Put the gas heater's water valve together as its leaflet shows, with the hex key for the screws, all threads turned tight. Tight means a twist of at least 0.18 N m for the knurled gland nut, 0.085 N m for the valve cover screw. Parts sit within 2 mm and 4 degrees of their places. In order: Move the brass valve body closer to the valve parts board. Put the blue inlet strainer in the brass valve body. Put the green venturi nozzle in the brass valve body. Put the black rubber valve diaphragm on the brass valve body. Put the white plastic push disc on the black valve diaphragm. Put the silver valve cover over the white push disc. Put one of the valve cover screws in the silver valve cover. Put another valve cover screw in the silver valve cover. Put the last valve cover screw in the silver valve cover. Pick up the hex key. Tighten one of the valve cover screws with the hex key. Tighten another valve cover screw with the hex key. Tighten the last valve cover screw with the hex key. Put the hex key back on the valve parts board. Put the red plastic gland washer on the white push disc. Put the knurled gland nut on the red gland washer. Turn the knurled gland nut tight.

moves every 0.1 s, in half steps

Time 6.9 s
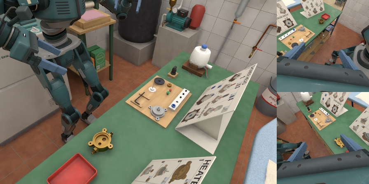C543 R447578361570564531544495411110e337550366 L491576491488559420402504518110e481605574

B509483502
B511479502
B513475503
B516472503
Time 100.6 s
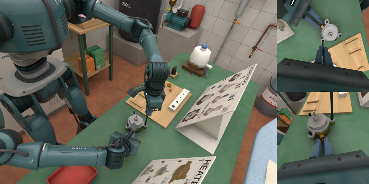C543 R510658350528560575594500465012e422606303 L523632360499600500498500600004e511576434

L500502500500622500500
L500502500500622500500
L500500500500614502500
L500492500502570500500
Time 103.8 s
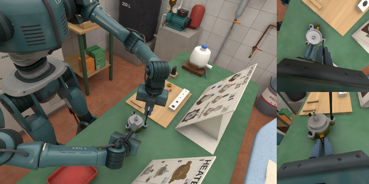C543 R510658350528560575594500465012e422605303 L522631360499600499597501477004e505591431

L500510500
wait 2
L502504500500500500500
L504498500
L502500500
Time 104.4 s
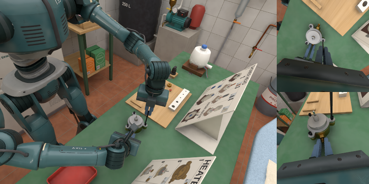C543 R510658350528560575594500465012e422605303 L523631359499600499597501477004e505591431

L500504500
L500506500
L500506502
L500506500498500500500
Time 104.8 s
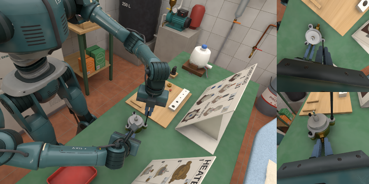C543 R510658350528560575594500465012e422605303 L523632359499600499597501477004e505591431

hold
hold
L500502500500550500500e502498500
L500502500500600500500
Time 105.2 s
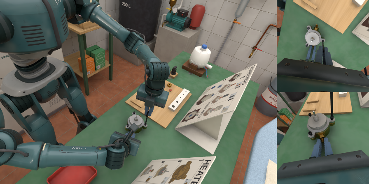C543 R510658350528560575594500465012e422605303 L523632359499600499589500455004e505591432

L500502500500620500500
L500500500500622500500
L500500500500622500500
L500500500500622500500
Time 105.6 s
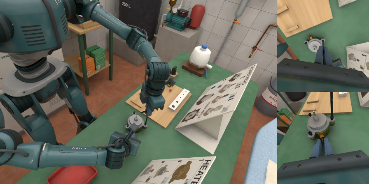C543 R510658350528560575594500465012e422606303 L523632360498600499522499402004e508587433

L500500500500622500500
L500500500500622500500
L500500500500622500500
L500500500498622500500
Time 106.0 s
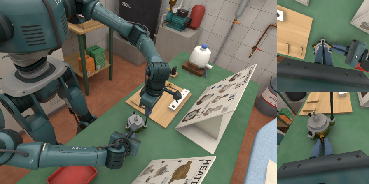C543 R510658350528560575594500465012e422606303 L523632360498600500438499422004e509582433

L500500500498622500500
L500500500500622498500
L502500500500622498500e502494500
L502500500500622500500
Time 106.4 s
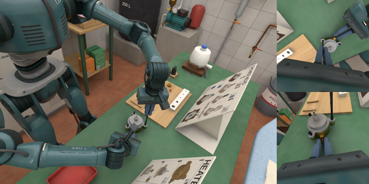C543 R510658350528560575594500465012e422606303 L523632360499600500400499499004e510580434

L502500500500622500500
L502500500500622500500
L502500500500622500500
L502500500500622498500
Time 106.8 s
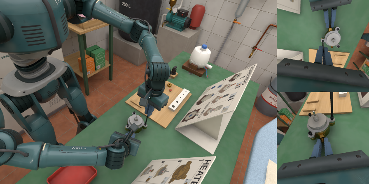C543 R510658350528560575594500465012e422605303 L523633360499600500436499577004e511577434

L500500500500622498500
L502500500500622500500
L502500500500622500500
L502500500500622498500
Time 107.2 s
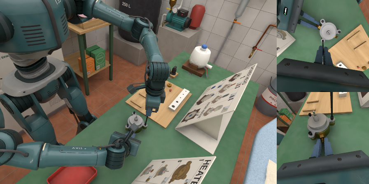C543 R510658350528560575594500465012e422605303 L523633360499600499519501598004e512575434

L500500500500622498500
L502498500500614498500
L502492500500570498500
L500484500500514498500
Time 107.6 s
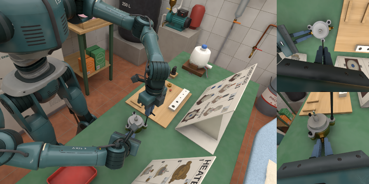C543 R510658350528560575594500465012e422605303 L523632360499600499574502568004e512573435

L500486500500450500500
L500496500500404500500
L500500500500384502500
L498500500500380502500e496518496
